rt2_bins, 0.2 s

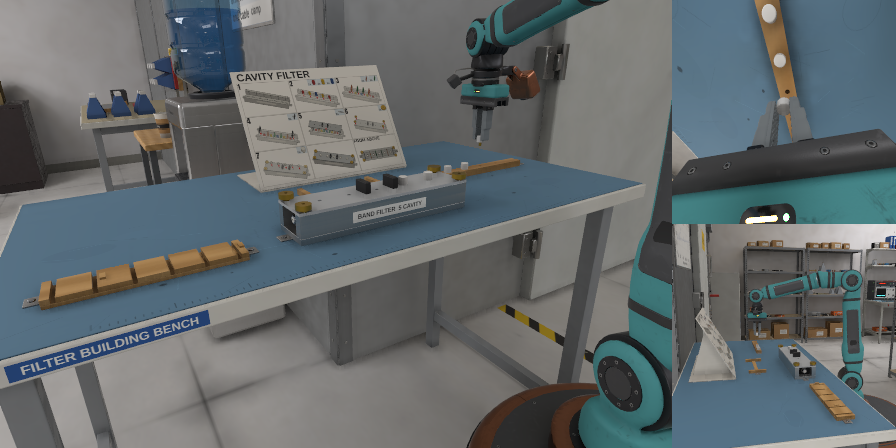R 632 39 97, 0 0 -100, 94 35 0, 16. Camera -412 554 295, 93 -13 -36, -15 -99 -4

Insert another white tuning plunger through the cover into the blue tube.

0 106 156 139 128 128 128 255
